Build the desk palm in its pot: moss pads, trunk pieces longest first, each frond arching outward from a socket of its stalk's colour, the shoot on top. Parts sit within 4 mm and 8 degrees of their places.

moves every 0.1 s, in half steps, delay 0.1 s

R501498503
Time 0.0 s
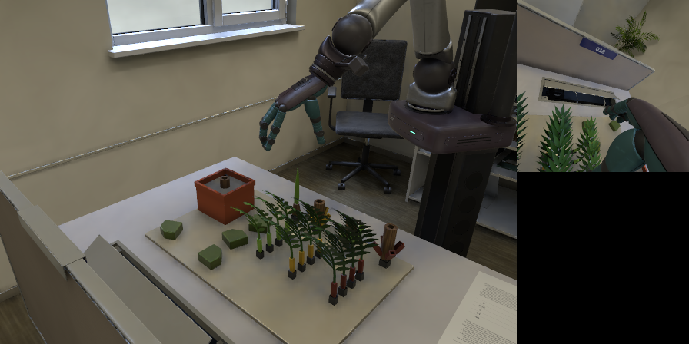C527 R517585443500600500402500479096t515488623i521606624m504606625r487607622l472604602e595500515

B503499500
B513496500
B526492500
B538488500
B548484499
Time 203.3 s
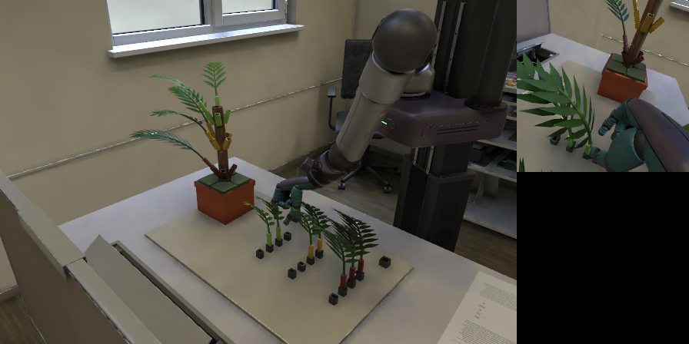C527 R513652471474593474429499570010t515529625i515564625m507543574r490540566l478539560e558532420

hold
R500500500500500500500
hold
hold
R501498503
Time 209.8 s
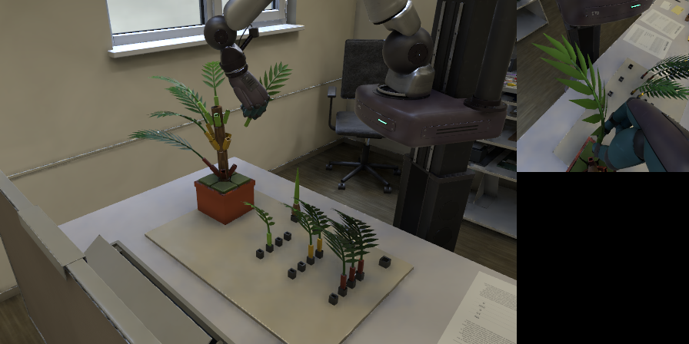C527 R492589509491587548573539444000t515536624i516558626m507545563r490542556l478542551e540477498

R465448543453568497500e487510567
R465454543452568499500
R466462542451566497500
R469470538450564499500
R475482532451560497500
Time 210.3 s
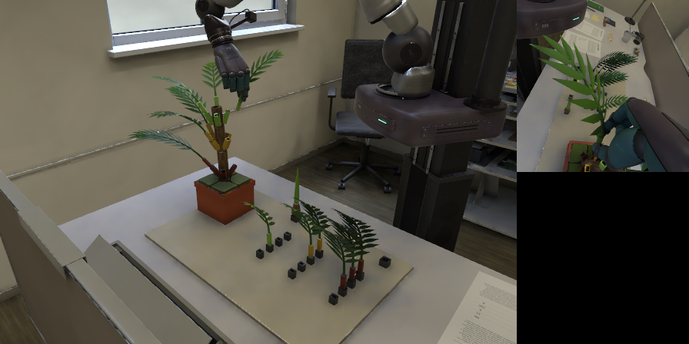C527 R485579517509598515535510407000t515536624i516558626m507545563r490542556l478542551e537480513

R480492523457552497500
R487500515466540495500
R493504508478526497500
R499504504486516498500
hold
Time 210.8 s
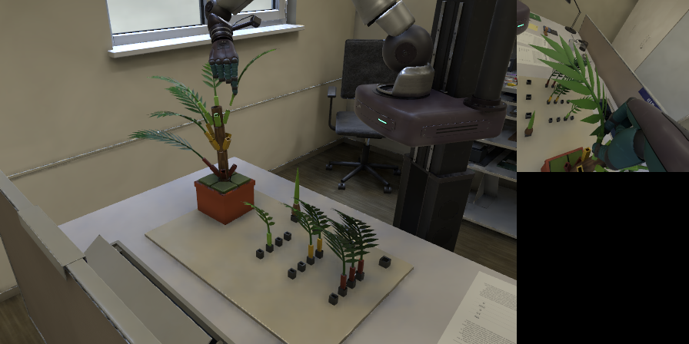C527 R481578520512598485504484401000t515536624i516558626m507545563r490542556l478542551e535484523

R503500499
R503498499499500502500
hold
hold
R503500499
R501500496503500499500
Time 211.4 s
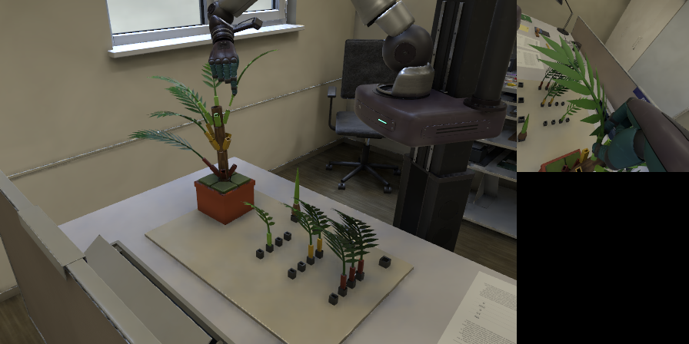C527 R481578520511598482502482402000t515536624i516558626m507545563r490542556l478542551e535484523

R501502492504500499500
R499502489507500498500
R500502487509500499500
R500502487
R500504487507498498500
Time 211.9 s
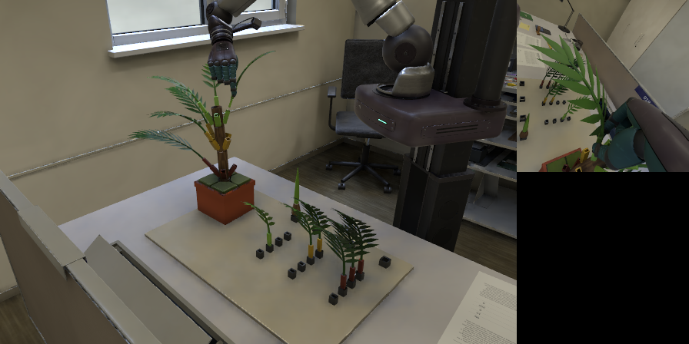C527 R481579518512598486502486401000t515536624i516558626m507545563r490542556l478542551e535483521

R499504489507498498500
R499504489507498498500
R498504493506500500500
R497508495
R497510497
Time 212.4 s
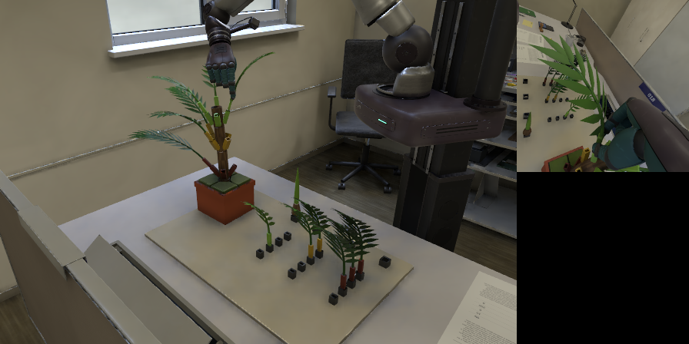C527 R480580516514599491503491400000t515536624i516558626m507545563r490542556l478542551e534483519

R498512499
R498512499
R498512499
R498512499
R498512499
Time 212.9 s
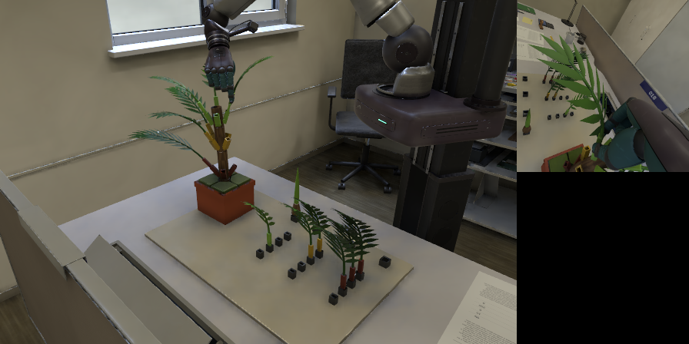C527 R479583516514599491503491400000t515536624i516558626m507545563r490542556l478542551e533484519

R498512499
R498510499
R498510499
R498510499
hold
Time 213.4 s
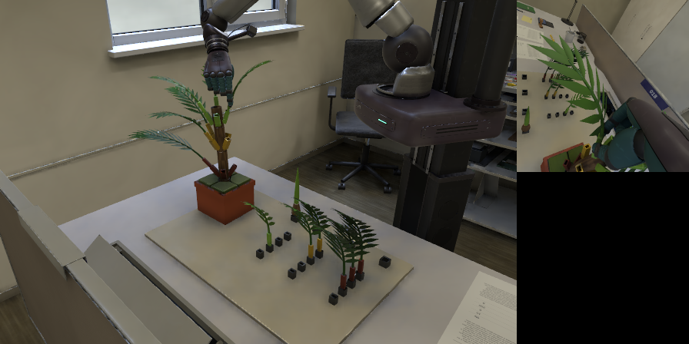C527 R478586516513599491503491400000t515536624i516558626m507545563r490542556l478542551e531486520

hold
R503500499
hold
hold
hold
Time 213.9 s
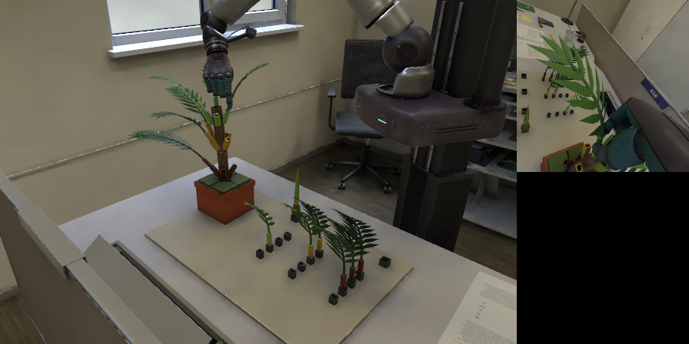C527 R478586516513599491503491400000t515536624i516558626m507545563r490542556l478542551e531486520

hold
R503500497
hold
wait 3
Rt501506499i501493498
Rt501500500i500499500
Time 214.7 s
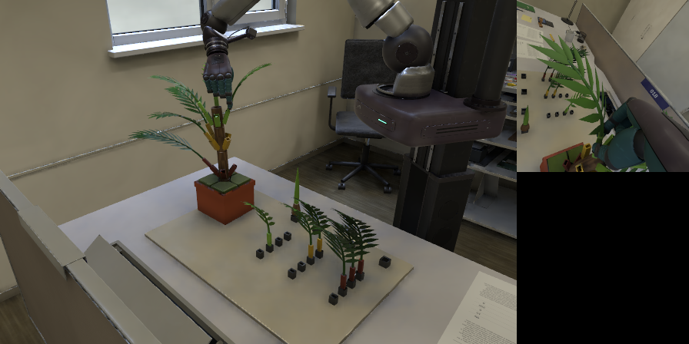C527 R478587515513599491503491400000t515536624i516558626m507545563r490542556l478542551e531486520

Rt500498500i500502500
Rt500496500i500504500
R502498501t499493499i499507499m500500502r500499502l500499501
Rm500501504r500498506l501498505
Rt500497500i500503500m500500505r500499505l500499503
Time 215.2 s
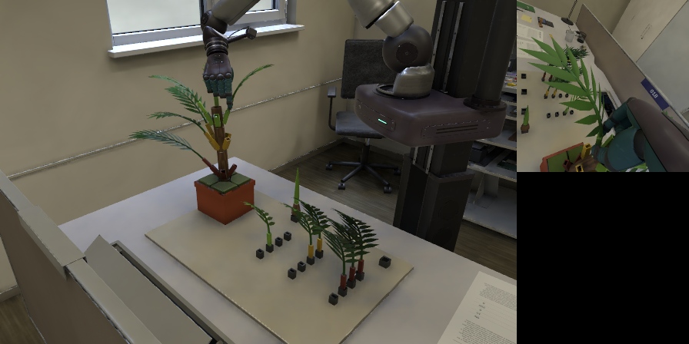C527 R478587515513599491503491400007t515532625i516562626m507545563r490542556l478542551e531486520

Rm500497506r500499503l501498506
R497490501i500499500m499497505r500500502
R489476503m499499505r500500502
R482464505r500500502l500500502
R480460504500498500500r500500502e499500491
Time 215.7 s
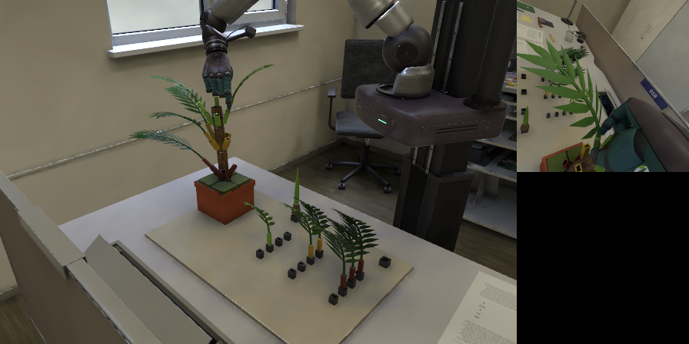C527 R477585516513599491503491400010t515529624i515565626m506542572r490540562l479539558e531486520

R484466497506492502500m500501502r500500502
R494476487511480504500r500500502
R502486475522466505500r500500502
R511492466532450506500
R513494460537440508500
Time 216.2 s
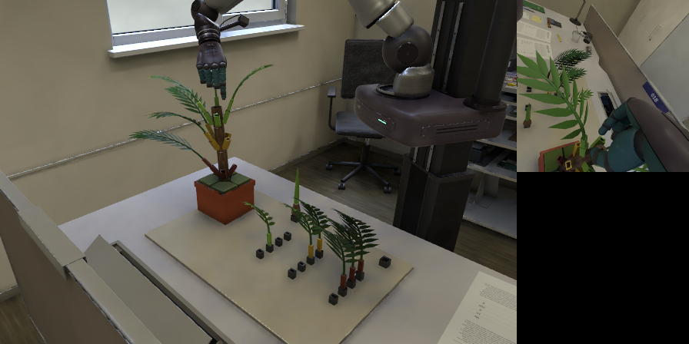C527 R474579514512599501516499401011t515529625i515565625m506544574r490540566l478539559e532484514

R516498457541434509500
R520502458542432507500
R522506459542430507500
R525510462542430505500
R527514462542430505500
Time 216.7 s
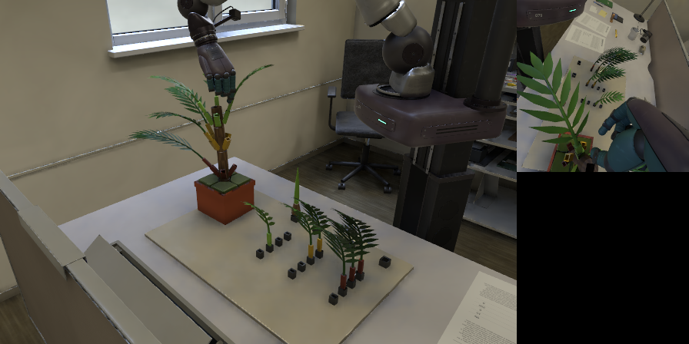C527 R477579507498594533559528424011t515529625i515565625m506544574r490540566l478539559e535480500

R528518465541430503500
R529522467541428503500e522490431
R531528470540428500500e522494431
R534534471540428500500
R536538474538428500500
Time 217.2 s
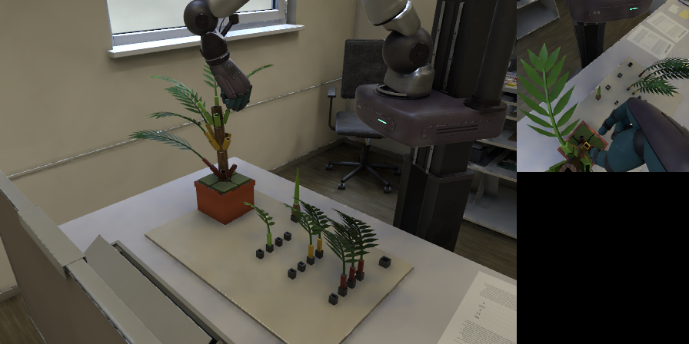C527 R482584500473581552586545475011t515529625i515565625m506544574r490540566l478539559e540478486

R536542474538428500500
R535544476537428497500
R537548476537428497500
R537550476535428495500
R537554476535426495500
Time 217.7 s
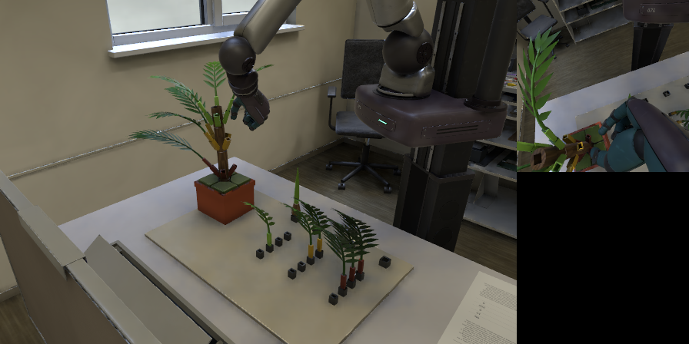C527 R487592495448568552585544528011t515529625i515565625m506544574r490540566l478539559e543479475

R535556476533426494500
R533560475532424493500
R533562475530424493500
R533564475528424492500
R533566475526424490500
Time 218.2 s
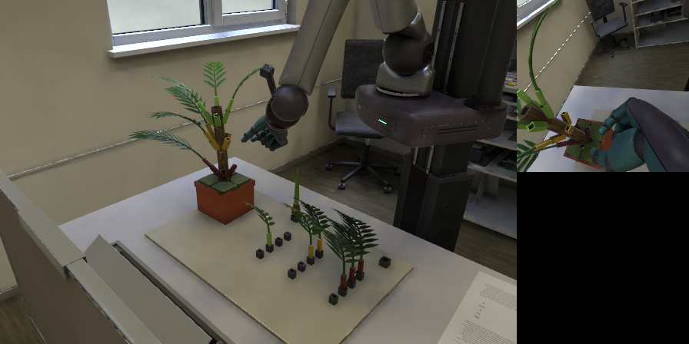C527 R494605488425559530552525581011t515529625i515565625m506544574r490540566l478539559e545488455

R531568474525424489500
R531572474523424486500
R530576472519424485500
R530580472518424485500
R529582469516424484500
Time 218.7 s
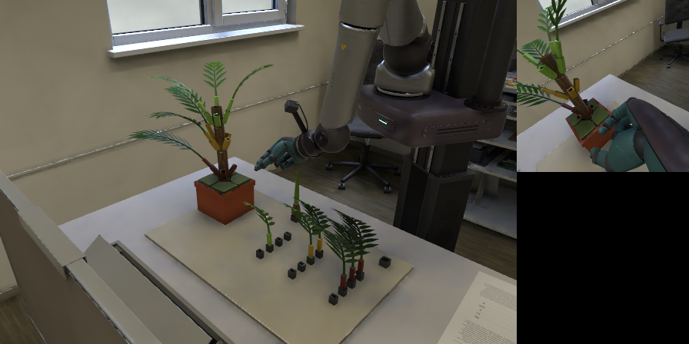C527 R500621481423564497501506600011t515529625i515565625m506544574r490540566l478539559e550505435

R527588467514424481500
R527594460513422479500
R526598458513426479500
R524594459510434482500
R519582462509446486500
